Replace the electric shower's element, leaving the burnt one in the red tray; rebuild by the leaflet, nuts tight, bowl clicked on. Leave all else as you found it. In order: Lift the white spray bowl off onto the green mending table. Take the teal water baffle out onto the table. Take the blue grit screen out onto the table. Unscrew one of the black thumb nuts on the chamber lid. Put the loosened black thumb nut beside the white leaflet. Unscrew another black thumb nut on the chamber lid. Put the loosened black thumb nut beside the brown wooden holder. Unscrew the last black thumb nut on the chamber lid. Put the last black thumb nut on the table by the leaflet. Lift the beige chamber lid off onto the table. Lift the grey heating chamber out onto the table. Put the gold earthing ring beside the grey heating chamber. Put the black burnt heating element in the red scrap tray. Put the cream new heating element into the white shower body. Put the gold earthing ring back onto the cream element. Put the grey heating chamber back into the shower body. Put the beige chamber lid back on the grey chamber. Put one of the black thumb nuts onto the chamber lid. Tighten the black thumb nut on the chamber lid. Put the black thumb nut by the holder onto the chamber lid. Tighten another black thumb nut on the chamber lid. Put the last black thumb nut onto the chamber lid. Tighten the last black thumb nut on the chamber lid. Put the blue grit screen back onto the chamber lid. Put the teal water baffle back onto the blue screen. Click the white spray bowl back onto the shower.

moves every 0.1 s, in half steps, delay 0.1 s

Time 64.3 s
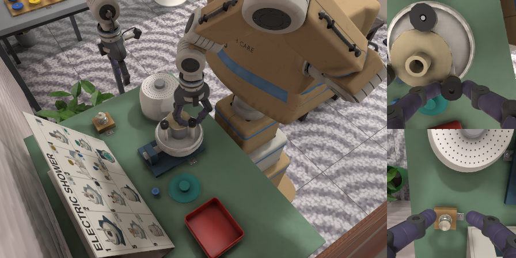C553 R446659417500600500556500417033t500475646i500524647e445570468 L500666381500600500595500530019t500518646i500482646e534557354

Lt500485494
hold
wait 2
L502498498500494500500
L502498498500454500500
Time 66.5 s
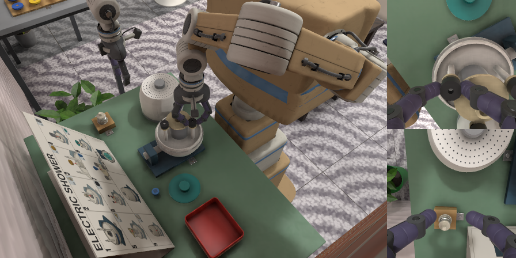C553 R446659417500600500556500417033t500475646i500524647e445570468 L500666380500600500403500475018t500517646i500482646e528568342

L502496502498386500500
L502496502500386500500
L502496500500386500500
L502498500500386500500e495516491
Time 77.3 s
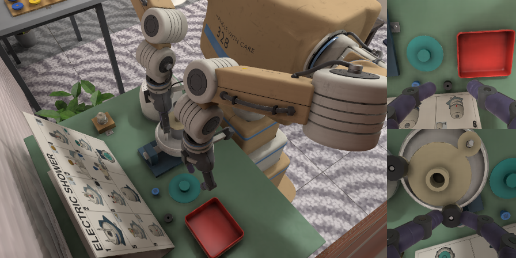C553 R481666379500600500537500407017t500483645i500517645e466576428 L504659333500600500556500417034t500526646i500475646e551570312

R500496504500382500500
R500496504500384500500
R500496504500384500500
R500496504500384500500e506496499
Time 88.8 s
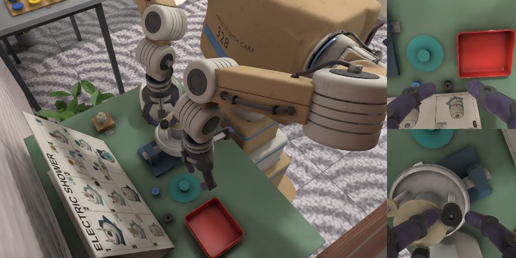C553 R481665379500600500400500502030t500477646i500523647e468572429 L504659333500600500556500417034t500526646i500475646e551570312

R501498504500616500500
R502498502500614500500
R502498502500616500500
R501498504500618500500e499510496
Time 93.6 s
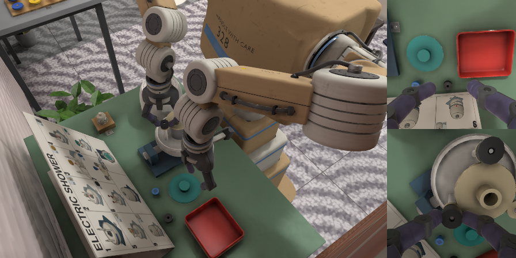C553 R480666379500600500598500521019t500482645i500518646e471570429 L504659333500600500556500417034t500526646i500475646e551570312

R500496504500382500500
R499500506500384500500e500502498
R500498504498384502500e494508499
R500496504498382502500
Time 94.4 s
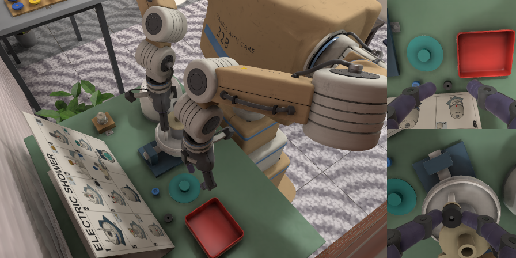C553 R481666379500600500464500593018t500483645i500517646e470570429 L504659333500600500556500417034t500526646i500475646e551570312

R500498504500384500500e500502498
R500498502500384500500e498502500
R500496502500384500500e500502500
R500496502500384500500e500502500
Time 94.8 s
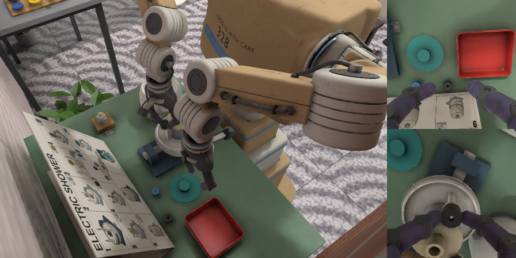C553 R481666379500600500410500543018t500483645i500517646e470570429 L504659333500600500556500417034t500526646i500475646e551570312

R500498502500388500500e498504500
R500498502500428500500
R500496502500472500500
hold
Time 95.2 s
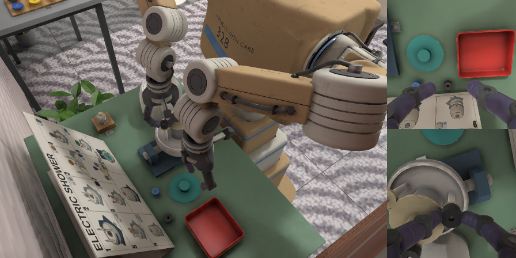C553 R480666379500600501405500470018t500483645i500517646e471570429 L504659333500600500556500417034t500526646i500475646e551570312

hold
Rt500510496i500486494
Rt500504499i500494498
Rt500499500i500501500
Rt500497500i500503500
Rt500497500i500504500
hold
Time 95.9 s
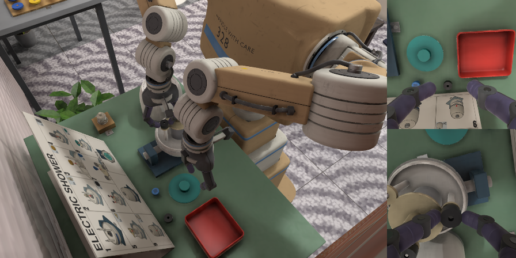C553 R480666379500600500405500469022t500480646i500519646e471570429 L504659333500600500556500417034t500526646i500475646e551570312

hold
Rt500499500
Rt500499500i500501500
Rt500499500
R501498504498506500500t500499500
R501494504498544500500
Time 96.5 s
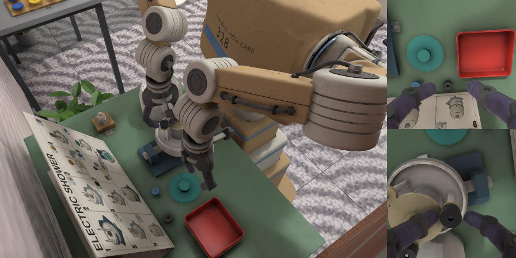C553 R480666379500600500405500470028t500477646i500522646e470570429 L504659333500600500556500417034t500526646i500475646e551570312

R501492504500588500500
R500494502500612500500
R500496502500616500500
R500498504500616500500
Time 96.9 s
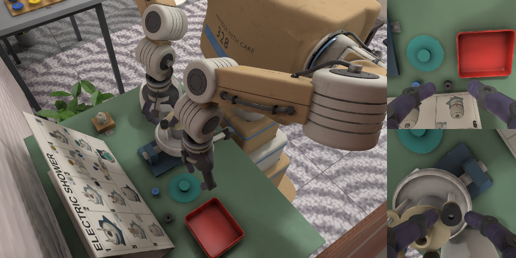C553 R481665379500600500402500522029t500477646i500522646e468572429 L504659333500600500556500417034t500526646i500475646e551570312

R501498504500616500500
R501498504500618500500
R502498502500616500500e497512496
R502498502500616500500e502502496
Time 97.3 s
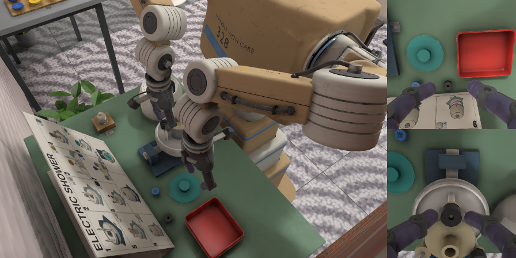C553 R480665379500600500464500593029t500477646i500522646e464578428 L504659333500600500556500417034t500526646i500475646e551570312

R501498504500614500500
R500498504500616500500e502502496
R500498504500616500500
R501498504500616500500e502500498
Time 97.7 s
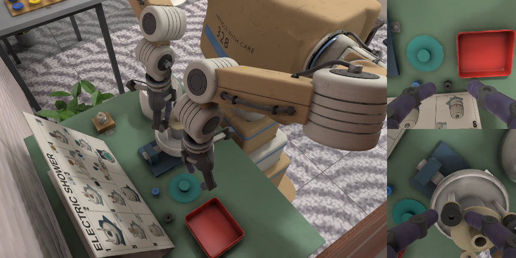C553 R480665379500600500547500588029t500477646i500522646e464578428 L504659333500600500556500417034t500526646i500475646e551570312

R502498502500616500500e504498499
R502498502500616500500e504500497
R502498502500616500500i500502501e502500498
R500498504500616500500e500502498
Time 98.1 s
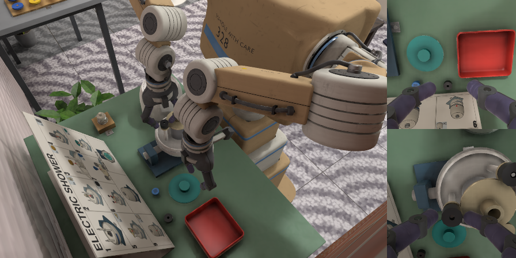C553 R480665379500600500595500532029t500477646i500522646e465578428 L504659333500600500556500417034t500526646i500475646e551570312

R500498504500616500500e500502498
R501498504500616500500e500502500
R502498502500618500500e500504498
R502498502500618500500e500502500
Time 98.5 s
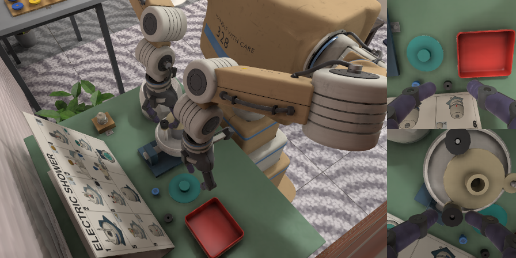C553 R480665379500600500586500450030t500477646i500523647e465578428 L504659333500600500556500417034t500526646i500475646e551570312

R500498502498616500500e498502500
R500500504498616500500e498502500
R501504504500610500500
R501504504500572500500
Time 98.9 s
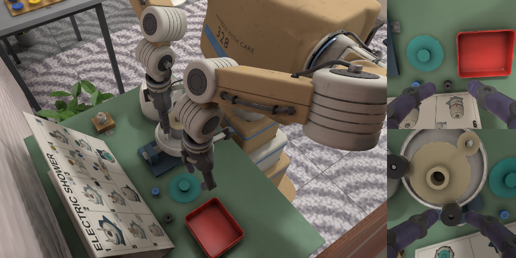C553 R480666379500600500506500400030t500477646i500523647e464579428 L504659333500600500556500417034t500526646i500475646e551570312

R501500504500526500500
hold
hold
Rt500505500i500495500
R500498502i500494500
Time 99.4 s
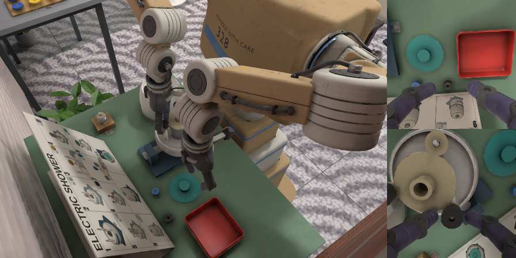C553 R481666379500600500485500401030t500477646i500523647e464580428 L504659333500600500556500417034t500526646i500475646e551570312

Rt500505500i500494500
Rt500505500i500494500
Rt500504499i500493498
Rt500509496i500487494
Rt500513494i500480491
Ri500481492
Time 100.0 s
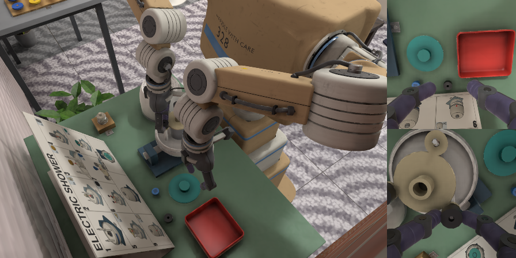C553 R480666379500600500485500401019t500482646i500517647e464580428 L504659333500600500556500417034t500526646i500475646e551570312

Rt500514495i500481492
hold
R501496504500496500500t500513495
R502496502500458500500
R502496502500412500500
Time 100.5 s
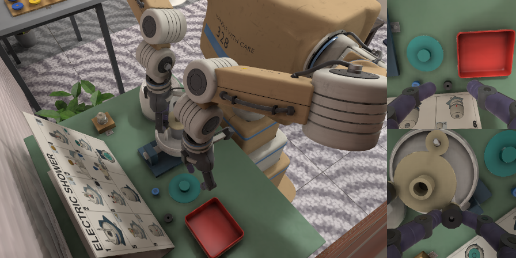C553 R480666379500600500498500400018t500482646i500517646e464579428 L504659333500600500556500417034t500526646i500475646e551570312

R501496504498390500500e512476503
R501496504500384500500
R501496504500384500500
R500496504500384500500
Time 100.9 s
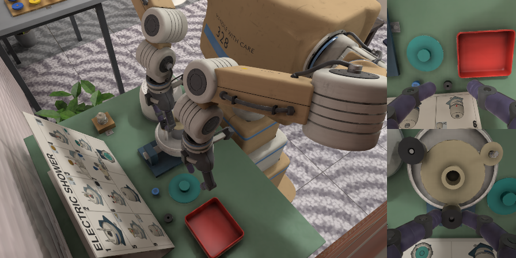C553 R480666379500600500573500431018t500482646i500517646e467575428 L504659333500600500556500417034t500526646i500475646e551570312

R500496504500384500500e518476502
R501496504500384500500
R500496504500386500500e512488500
R500496504500382500500e504498499
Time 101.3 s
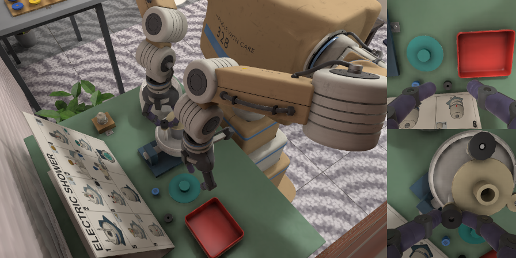C553 R481666379500600500600500500018t500483646i500517646e470571429 L504659333500600500556500417034t500526646i500475646e551570312

R500496504500384500500e502500498
R500496504500384500500e500502498
R499498506500384502500e498504498
R500498504498384502500
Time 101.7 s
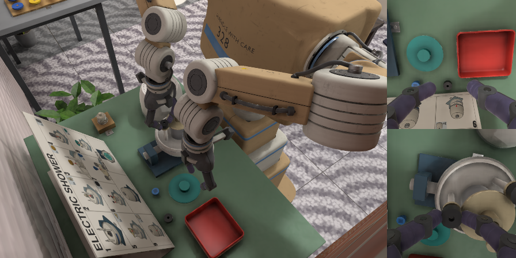C553 R481666379500600501557499582018t500483646i500517647e470570429 L504659333500600500556500417034t500526646i500475646e551570312

R500496504498384500500e500500500
R500496504500382500500e496506500
R500496504500382500500e496506500
R500496504498382502500e502500498
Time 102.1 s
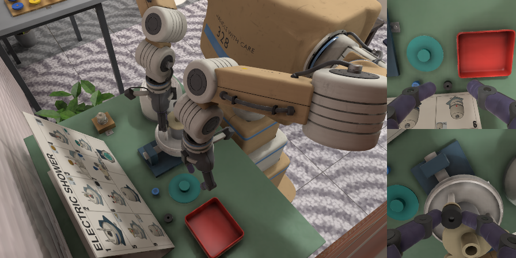C553 R481666379500600501485499599018t500482646i500517646e470570429 L504659333500600500556500417034t500526646i500475646e551570312

R500496504498382500500e500502498
R500496502500386500500e500504498
R500498502500384500500e502502498
R500498502500384500500e500502498
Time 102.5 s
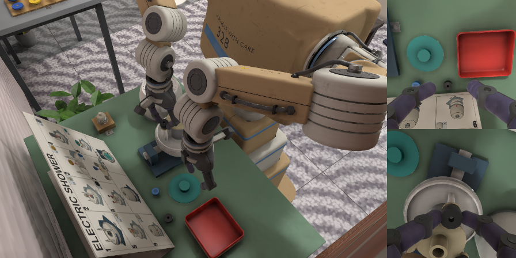C553 R481666379500600500410500543018t500482646i500517646e470570429 L504659333500600500556500417034t500526646i500475646e551570312

R500498502500384500500e498504498
R500498502500390500500
R502494502500426500500e504496500
R500492504
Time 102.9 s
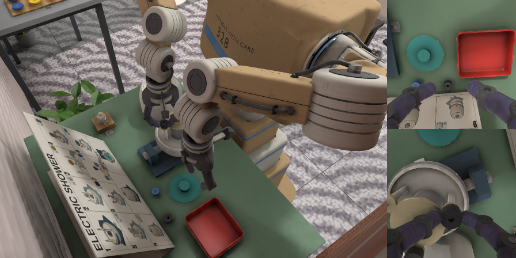C553 R481666379500600501404500471018t500482646i500517646e471569429 L504659333500600500556500417034t500526646i500475646e551570312

R500494504498496500500
hold
R502496502500500500500
hold
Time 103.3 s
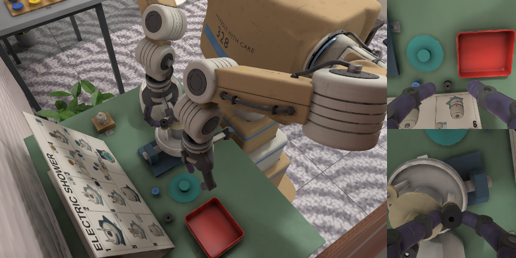C553 R480665379500600500405500469018t500482646i500517646e471569429 L504659333500600500556500417034t500526646i500475646e551570312

hold
R500478504
R500458504500504500500
R497446508500524500500
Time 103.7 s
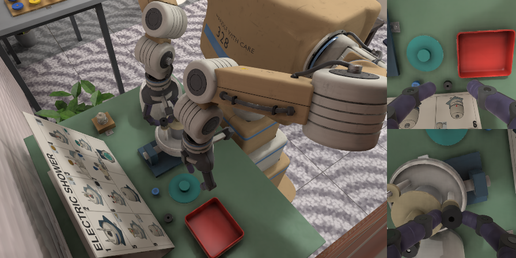C553 R480662379500600500405500469018t500482646i500517646e471568430 L504659333500600500556500417034t500526646i500475646e551570312

R490444513500548500500
R475462525500576500500
R461484537500600500500
R454498545500606500500
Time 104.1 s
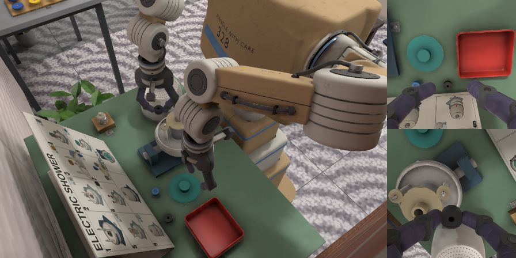C553 R476653382500600500401500513018t500482646i500517646e469564435 L504659333500600500556500417034t500526646i500475646e551570312

R454500545500608500500
R452502544500612500500
R454502545500610500500
R454504545502608500500e465514536
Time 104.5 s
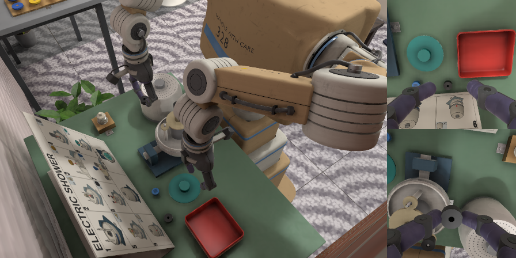C553 R465654393500600499451501587018t500483646i500517646e455568445 L504659333500600500556500417034t500526646i500475646e551570312

R454506545502608500500e475504535
R454508545500610500500e473508537
R454508543500610500500e475508535
R456512543502610500500e478508533
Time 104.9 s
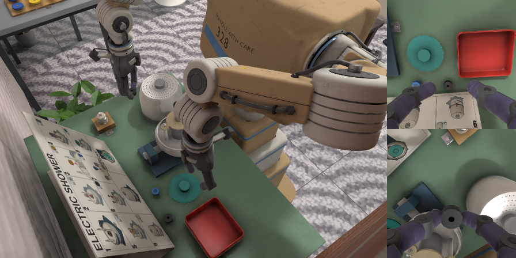C553 R454656402500600500530500595018t500483646i500517646e449570454 L504659333500600500556500417034t500526646i500475646e551570312

R457514541502608500500e476516531
R457518541500608502500e476522533
R457520541500610502500e482516532
R459522539500610500500e482518530
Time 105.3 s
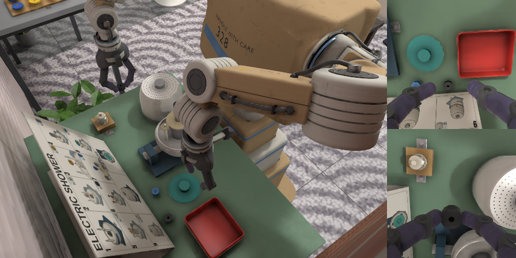C553 R444661410500600500590500544018t500483646i500517646e445573462 L504659333500600500556500417034t500526646i500475646e551570312

R459526537500612500500e478526528
R461532535500608500500
R464536534500610500500
R470540532500608500500
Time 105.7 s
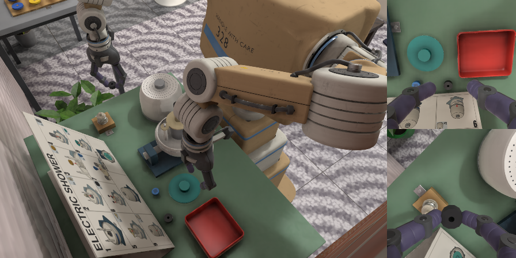C553 R436668418500600500594500465018t500483646i500517646e440580469 L504659333500600500556500417034t500526646i500475646e551570312

R472548529500606502500
R472564527500578502500
R475580525500548500500e485552506
R481588520500522500500
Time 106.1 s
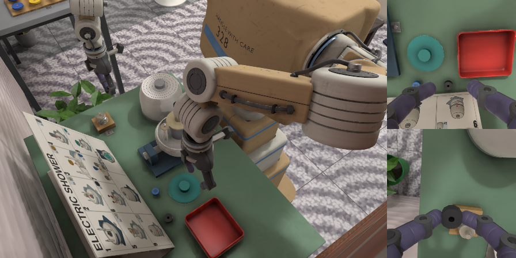C553 R430679423500600500561500420018t500483646i500517646e436588472 L504659333500600500556500417034t500526646i500475646e551570312

R491588511
R498570504
R502548502
R504522502
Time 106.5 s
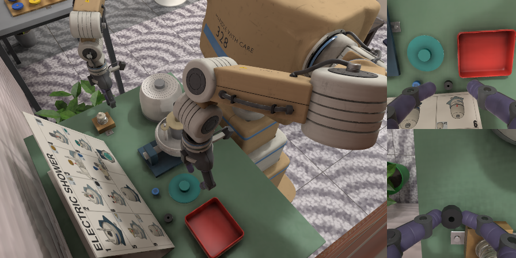C553 R427698425500600500556500417018t500483646i500517646e434600471 L504659333500600500556500417034t500526646i500475646e551570312

R504504500
hold
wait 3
R502496498
hold
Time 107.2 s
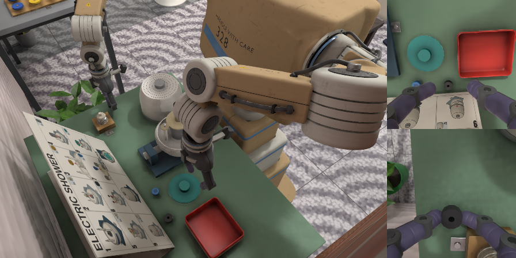C553 R428699425500600500556500417018t500483646i500517646e434601471 L504659333500600500556500417034t500526646i500475646e551570312

hold
hold
R502504500
R502510498
R502512498
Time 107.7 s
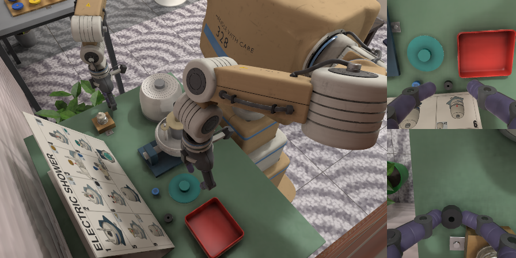C553 R428699425500600500556500417018t500483646i500517646e434601471 L504659333500600500556500417034t500526646i500475646e551570312

R502512500
hold
R502500500
hold
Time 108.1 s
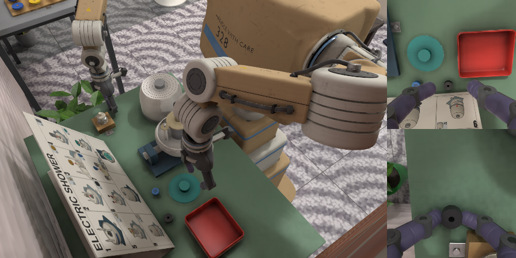C553 R428702424500600500556500417018t500482646i500517646e434603470 L504659333500600500556500417034t500526646i500475646e551570312

hold
Rt500507498i500490497
Rt500501500i500499500
Rt500498500i500502500
Rt500496500i500504500
Rt500493500i500507500
Rt500493500i500507500
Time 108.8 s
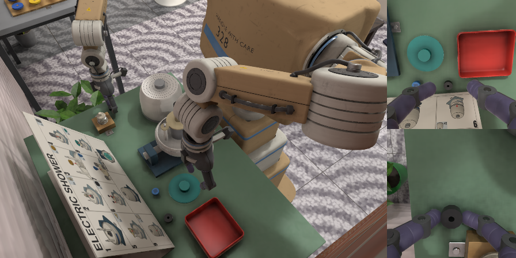C553 R428702424500600500556500417022t500480646i500519646e434603470 L504659333500600500556500417034t500526646i500475646e551570312

Rt500493500i500507500
Rt500495500i500506500
hold
Rt500502500i500497500
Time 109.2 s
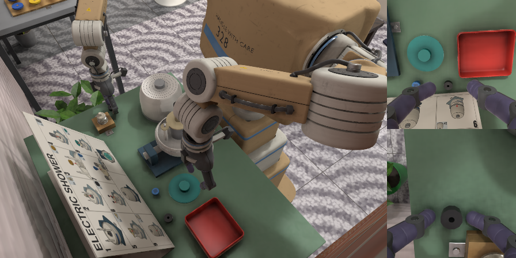C553 R428702424500600500556500417037t500473646i500526646e434603470 L504659333500600500556500417034t500526646i500475646e551570312

Rt500508499i500488498
Rt500513497i500481495
Rt500513496i500482494
R502488500t500495501i500508502
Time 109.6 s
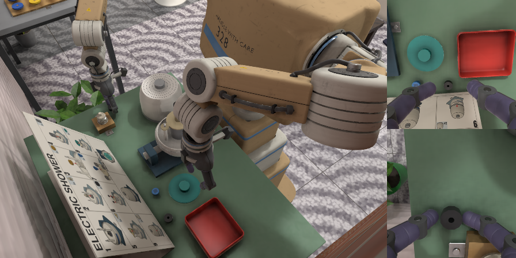C553 R428702424500600500556500417021t500479645i500517644e434603470 L504659333500600500556500417034t500526646i500475646e551570312

R504472500t500493502i500511503
R504450500t500493502i500512503
R506428501502502500500t500498501i500505501
R515412496500504500500i500501500
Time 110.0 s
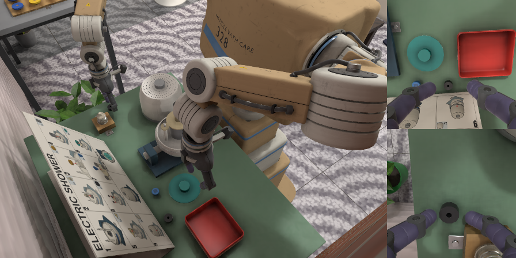C553 R428695424500600500556500417036t500474646i500526647e434597472 L504659333500600500556500417034t500526646i500475646e551570312

R526406489i500498500
R538404483502502500500t500501500e518430486
R553410476502502498500e525420475
R568420470502502498500e530426470
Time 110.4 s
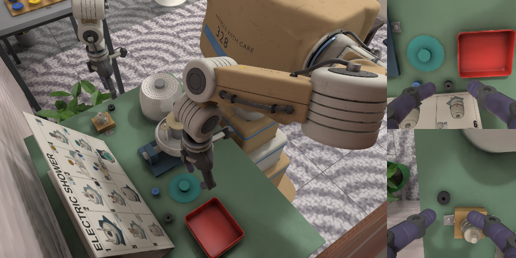C553 R432678422499600499554500416034t500474646i500525647e436588472 L504659333500600500556500417034t500526646i500475646e551570312

R577434467502504498500
R585448464e530456457
R592458461500502498500e534456452
R594466459500502500500e535466448
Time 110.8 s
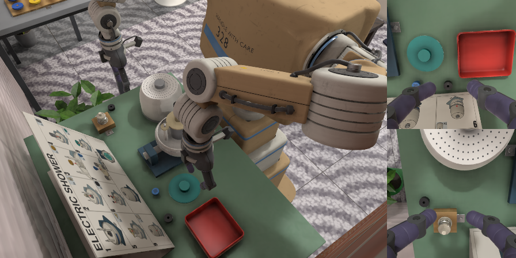C553 R450662414499600500552501415033t500475646i500525647e445572463 L504659333500600500556500417034t500526646i500475646e551570312

R596474458500502500500e534480442
R598480458500502498500e534488438
R598486458500504498500e536492436
R594490461e540496437
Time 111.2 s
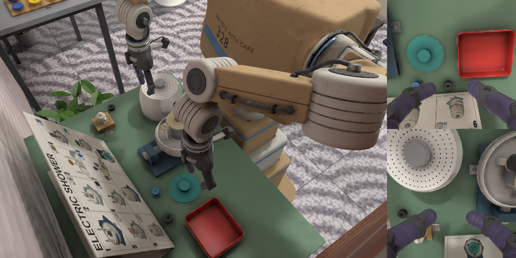C553 R470657405499600500551501414033t500475646i500524647e453568450 L504659333500600500556500417034t500526646i500475646e551570312

R585494462e539498442
R570500471498502498500e534502454
R547508482
R525510491
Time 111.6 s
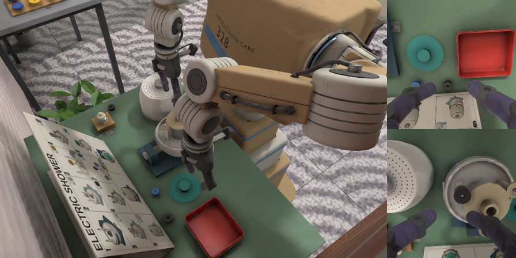C553 R486657398499600501549501413033t500475646i500525647e459567441 L504659333500600500556500417034t500526646i500475646e551570312

R510504499
hold
hold
hold
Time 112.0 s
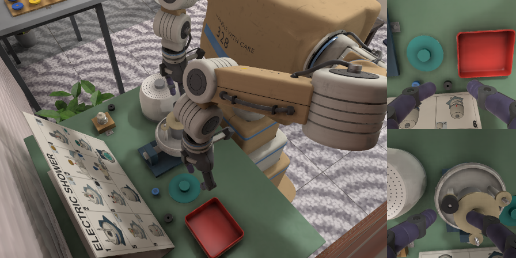C553 R489658396500600500549500413033t500475646i500525647e461569438 L504659333500600500556500417034t500526646i500475646e551570312

hold
hold
R500500504
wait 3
R501512504
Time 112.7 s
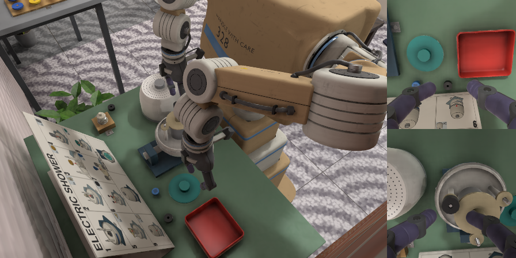C553 R489659396500600500549500413033t500475646i500525647e460569438 L504659333500600500556500417034t500526646i500475646e551570312

R501528504
R500534504
R500530504
R501518504
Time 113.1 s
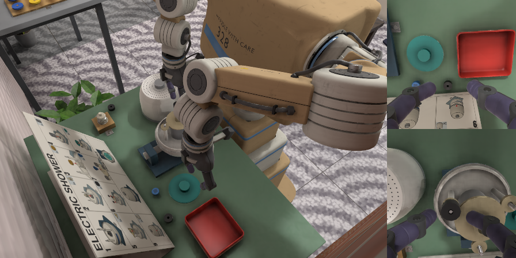C553 R489665397500600500549500413033t500475646i500524647e459573436 L504659333500600500556500417034t500526646i500475646e551570312

hold
R500498502
hold
Rt500506500i500494500
